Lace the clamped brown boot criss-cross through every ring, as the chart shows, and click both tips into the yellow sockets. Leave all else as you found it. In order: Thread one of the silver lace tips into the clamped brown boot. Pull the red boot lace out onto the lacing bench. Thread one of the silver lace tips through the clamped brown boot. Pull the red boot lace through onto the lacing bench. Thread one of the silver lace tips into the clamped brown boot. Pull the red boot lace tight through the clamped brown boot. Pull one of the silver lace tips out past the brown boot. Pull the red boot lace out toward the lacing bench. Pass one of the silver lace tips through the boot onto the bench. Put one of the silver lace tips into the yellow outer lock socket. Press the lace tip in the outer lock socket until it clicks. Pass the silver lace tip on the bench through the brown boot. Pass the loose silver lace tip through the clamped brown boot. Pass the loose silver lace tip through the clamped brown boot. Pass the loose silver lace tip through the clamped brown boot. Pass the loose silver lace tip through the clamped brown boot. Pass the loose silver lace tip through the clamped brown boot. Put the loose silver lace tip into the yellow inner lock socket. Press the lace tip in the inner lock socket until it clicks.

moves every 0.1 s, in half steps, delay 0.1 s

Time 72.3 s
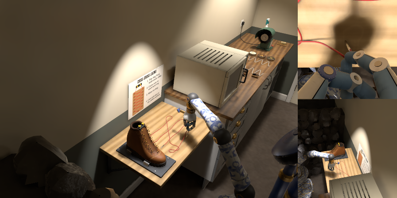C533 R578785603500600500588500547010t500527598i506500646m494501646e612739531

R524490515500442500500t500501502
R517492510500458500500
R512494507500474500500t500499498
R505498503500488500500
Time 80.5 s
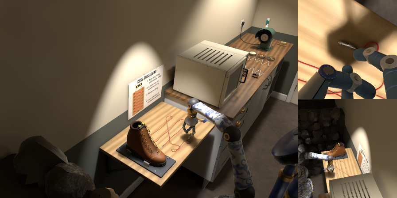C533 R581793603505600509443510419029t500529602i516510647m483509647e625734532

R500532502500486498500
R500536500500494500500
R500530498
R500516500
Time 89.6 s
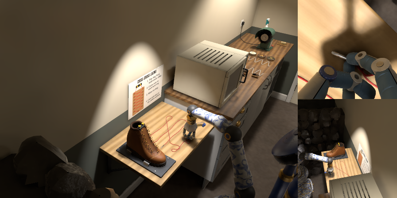C533 R582805603505599509456511411014t500528601i506505646m494508645e626734532

hold
hold
hold
R498500500
R498494500
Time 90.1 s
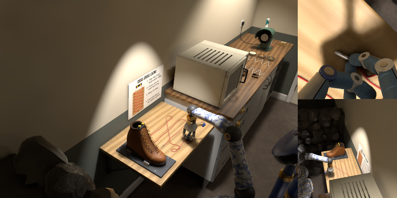C533 R582805603505599509456511411017t500528598i507508645m494510645e626734532

R500490498
R500488498t500500502i498491500m501490499
R500492500t500500503i500489500m502488499
Rt500500502i500489500m501488499
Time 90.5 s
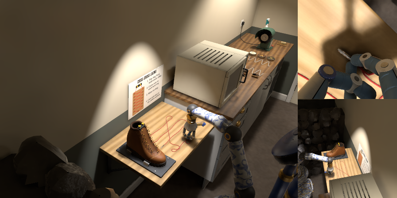C533 R582803603505599509456510411018t500528599i507510646m493510646e626734531

Rt500500498i498489498m502490498
Ri497495498m501499499
Ri498502499m501504500
Ri498506500
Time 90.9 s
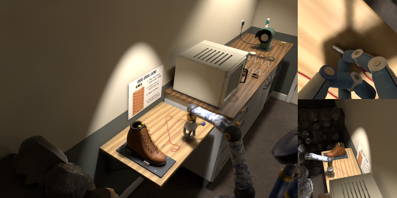C533 R582803603505599509456511411013t500528599i507496645m494497645e626734531

R500498500500494500500i499506500
R500494502498486500500t500500501m501502499
R500490502492474502500
R500486502490462502500t500500502
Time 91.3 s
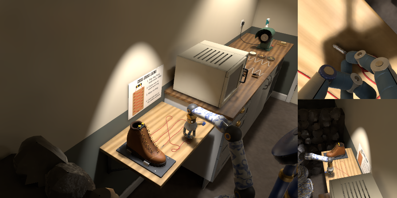C533 R582802603504599509460510409012t500528598i507502646m493503646e626734532

R501484504488456503500t500500502
R500486502489456505500m502500500
R500490502493466504500t500500499
R500492502497478503500t500499498
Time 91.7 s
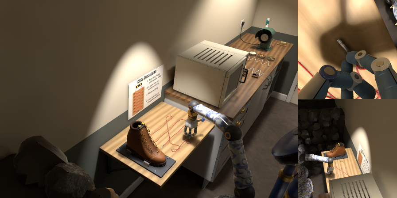C533 R581800603501600502488502401013t500528601i507503646m493503646e627736535

R500496502498490500500
hold
hold
Rt500490517i495499490m504498490
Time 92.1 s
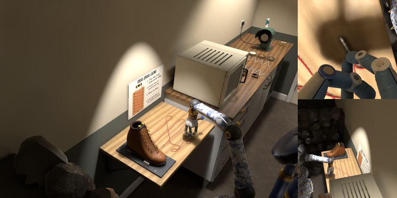C533 R581798604499600501498501400012t500527599i507503646m493503646e628736536

Rt500469532i500501489m499501489
Rt500466529i505504488m494504488
Rt500462520i511508492m489507492
Rt500472508i514510496m489508498
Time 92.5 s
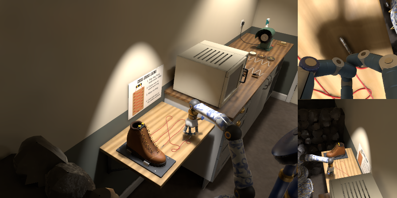C533 R581798604500600501498501400000t500501625i510504636m490504636e628736536

Rt500476504i514510498m489507497
Rt500481504i517510505m483510504
Rt500483510i514508510m481511511
Rt500480514i513508511m481511513
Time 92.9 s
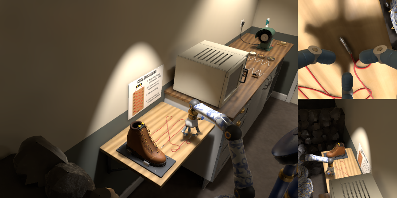C533 R581798604500600501498501400043t500470634i526515635m475514635e628736536

Rt500480510i516509509m486509508
Rt500487505i506504502m499501499
R500506498t500510494i491495489m511494488
R500514498498500500500t500519492i486492488m513492488
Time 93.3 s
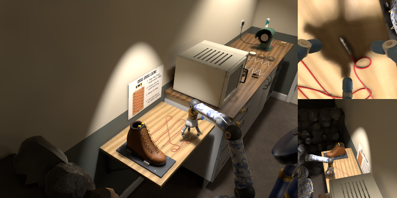C533 R581799604500600501498501400078t500450647i540523645m462522644e628736536

R498518499t500499500i487492490m511493491
R498518500t500488505i490494496m510494496
R500512500500500498500t500491506i491495499m509495499
Rt500505496i490494499m510494499
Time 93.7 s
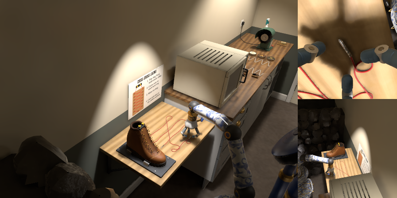C533 R581802603500600500498500400052t500453646i524514633m476513633e628736537

R500500500t500508495i495497500m505497500
Rt500487501i495497500m505497500
Rt500489504
Rt500496504m502499500
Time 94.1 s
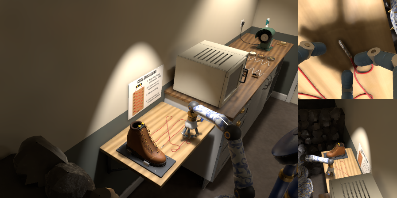C533 R581802603500600500498500400041t500452645i516509633m484509633e627737537

Rt500499501
Rt500489500
Rt500486500
hold
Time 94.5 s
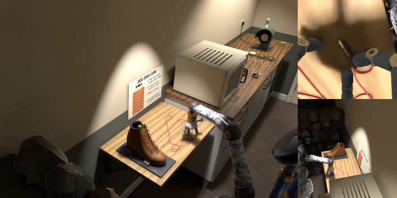C533 R581802603500600500498500400045t500443647i515509633m485508633e627737537

Rt500494500
hold
Rt500489501i498499499m502499499
Rt500488500i500500499m501500500
Rt500495499m500501500
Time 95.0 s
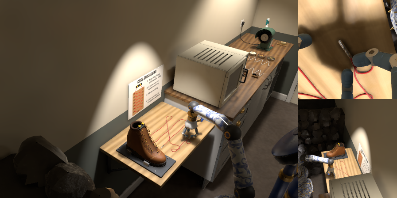C533 R581802603500600500498500400051t500433647i515508633m485508633e627737537

Rt500505499i501500500m499500500
Rm499500500
Rt500508500
Rt500506499
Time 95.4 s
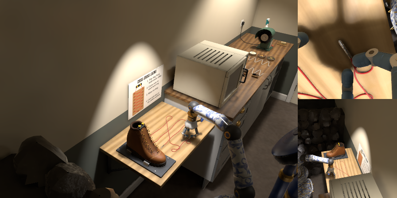C533 R581802603500600500498500400053t500431647i515508632m485508633e627737537

Rt500505500
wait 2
Rt500499500
hold
Rt500493500i499500499m502499499
Rt500495502i495497497m506497497
Rt500503503i491495494m509495494
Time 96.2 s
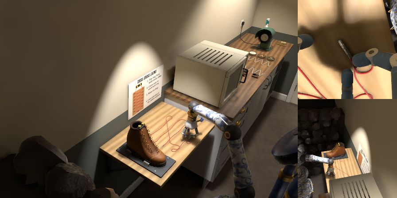C533 R581802603500600500498500400050t500435647i515508632m485508632e627737537

Rt500508502i490495493m510495493
Rt500508501i493496495m506496495
Ri497498498m503498498
Rt500485497i507505505m493506505
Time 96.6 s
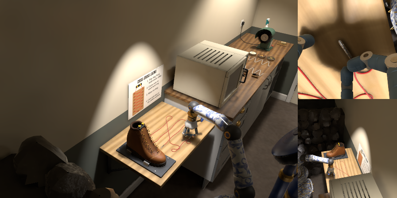C533 R581802603500600500498500400035t500439649i508504627m493503627e627737537

Rt500490497
Rt500495498
Rt500502499m496502502
hold
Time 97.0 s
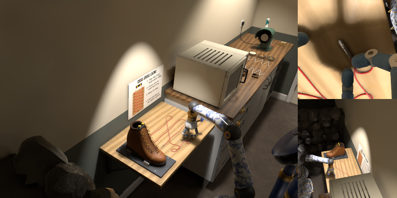C533 R581802603500600500498500400052t500431647i514508632m487508632e627737537

hold
Rt500502500
hold
Rt500502500
hold
Rt500501500
Rt500501500
Rt500493501i498498499m503499499
Rt500498502i494496496m507496496
Rt500505503i490494493m510494493
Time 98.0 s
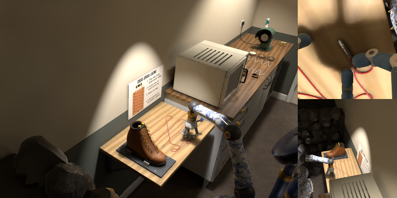C533 R581802603500600500498500400051t500431647i514508632m486508632e627737537

Rt500510502
Ri495497497m505497497
hold
Rm503500499
hold
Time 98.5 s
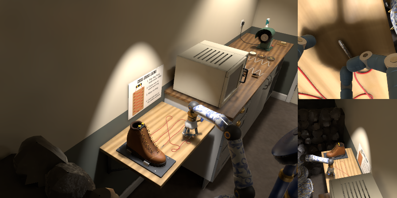C533 R581802603500600500498500400035t500440650i508503628m493502628e627737537

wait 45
R500510500500498500500
R500522498
R500526498
R501526498
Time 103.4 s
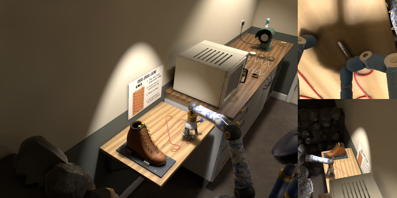C533 R581804603500600500498500400035t500440649i508503628m493502628e627737537

hold
R500522500
R500522502492500500500
hold
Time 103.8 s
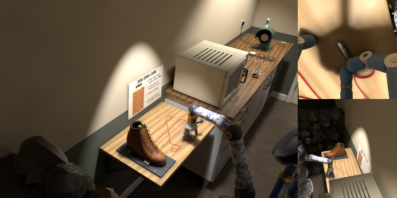C533 R581805603500600504499504400035t500439648i508503628m493502628e628735535

R500520500
R500520500
hold
R500524500
R500528500
R499502502500500500500
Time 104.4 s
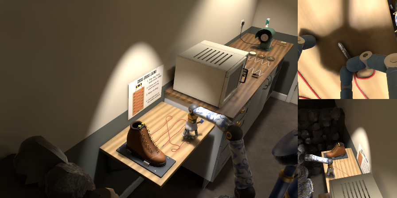C533 R581805603499600505499505400035t500440648i508503628m493502628e628735535

hold
hold
hold
hold
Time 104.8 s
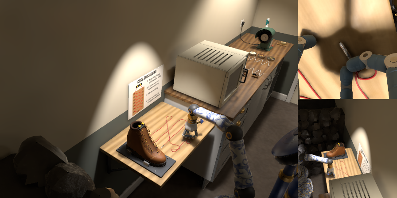C533 R581805604499600506499506400035t500440649i508503628m493502628e628735534

hold
hold
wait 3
R502492500494500499500
R502480500491500498500
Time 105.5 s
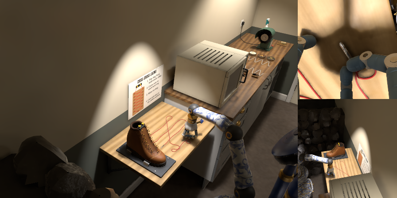C533 R581805604499600506499506400035t500440649i508503628m493502628e628735534

R502474500489502498500
R500474498492502500500
R500484500
R500492500498500500500
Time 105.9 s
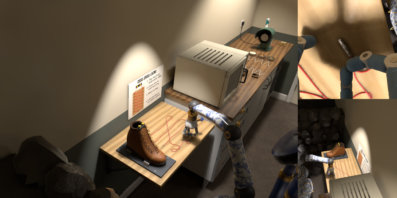C533 R581801603500600500498500400035t500440650i508503628m493502628e627737537

R502500500
hold
R500500498
hold
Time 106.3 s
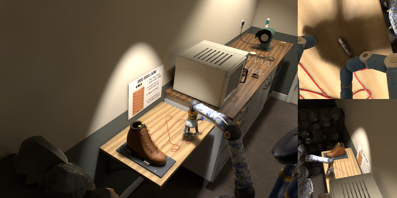C533 R582800603500600499498499400035t500440650i508503628m493502628e627737537

hold
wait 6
Rt500494498
Rt500499500
Rt500506501
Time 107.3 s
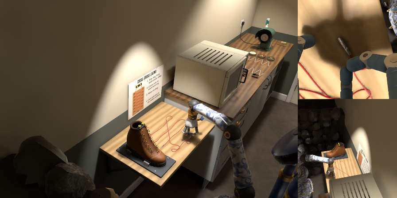C533 R581800603500600499498499400036t500437649i508503628m493502628e627737537

Rt500509502
Rt500509501
Rt500506500
Rt500504500
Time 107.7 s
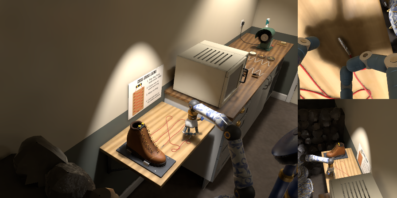C533 R581800603500600499498499400031t500446650i508503628m493502628e627737537

Rt500503500
Rt500502500
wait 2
R500492500t500476496i507505505m492506505
R500486500t500481496
R500488500t500486497
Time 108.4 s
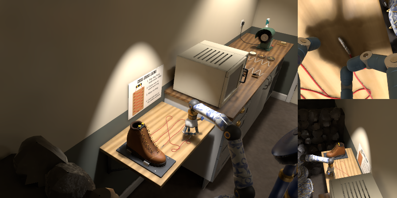C533 R581799603500600499498499400038t500440649i509505629m491505629e627737537

hold
Rt500502500
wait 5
Rt500501500
hold
hold
hold
hold
Rt500491501i498499499m503499499
Rt500491500i501500500m500501500
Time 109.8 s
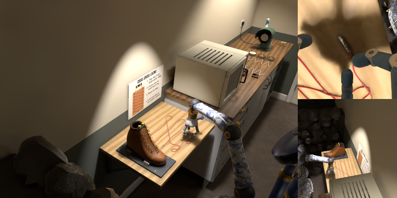C533 R581798603500600499498499400050t500435647i514508633m485508632e627737537

Rt500498499
Rt500505499
Ri500501500m499500500
Rt500504500
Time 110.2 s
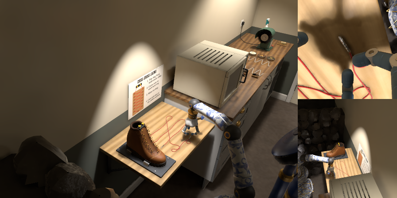C533 R581798603500600499498499400053t500430647i515508632m485509632e627737537

Rt500503500
Rt500503500
hold
Rt500501500
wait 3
Rt500492501i497498498m503498498
Rt500498502i493496495m507496495
Rt500505503i490494493m511494493
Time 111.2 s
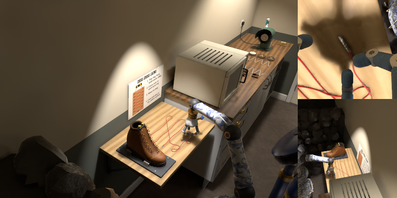C533 R581798603500600499498499400050t500435647i514509632m485508632e627737537

Rt500509502
Ri495497497m505497497
Rt500503500i497498499m503499499
hold
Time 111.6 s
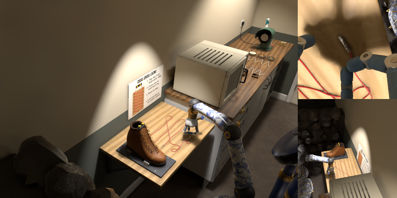C533 R581798603500600499498499400034t500440650i507503627m493502627e627737537

Rt500487497i508505505m492506506
Rt500492497
hold
hold
hold
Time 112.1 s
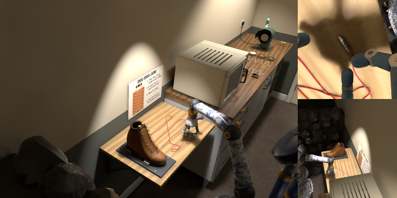C533 R581798603500600499498499400051t500432647i514508632m486508632e627737537

hold
Rt500502500
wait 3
Rt500501500
hold
Rt500494501i498499499m502499499
Rt500497502i494497496m506496496
Rt500504503i490495494m510494493
Rt500509502i491495494
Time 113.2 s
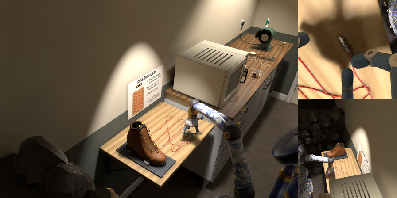C533 R581798603500600499498499400048t500431648i512507630m489506631e627737537

hold
Ri497498498
Rt500502500m503500499
hold
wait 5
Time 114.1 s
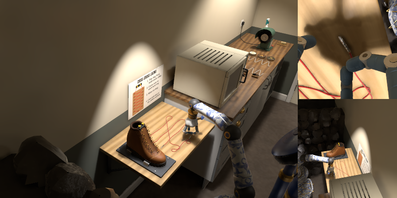C533 R581798603500600499498499400034t500440649i507503627m494502627e627737537

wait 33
Rt500499500i499501502m500502502
Rt500492500i517511517m482512517
Rt500484499i542525524m455527524
Rt500481497i555532517m445532518
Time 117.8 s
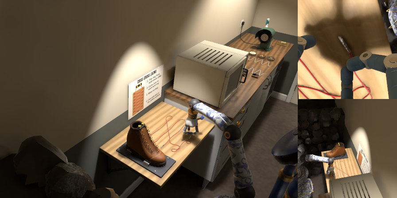C533 R581798603500600499498499400038t500439650i509505632m492505631e627737537

Ri548528505m455526505
Rt500492498i530517496m474515497
Ri515508496m485509496
Rt500497499
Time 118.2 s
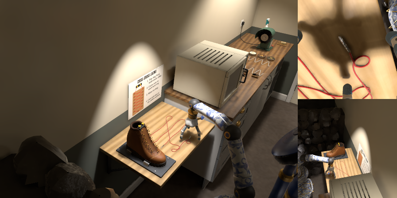C533 R581798603500600499498499400136t500420647i565538649m438536649e627737537

hold
Ri501501499
Rt500510500i496498499m503498499
Rt500514500i491495499m508495499
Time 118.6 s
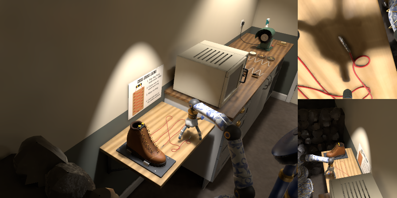C533 R581798603500600499498499400142t500417646i571540647m429541647e627737537

Ri490495500m510494500
Rt500509500i490495500m510494500
Rt500506500i490494500m510494500
Rt500505500i490494500m510494500
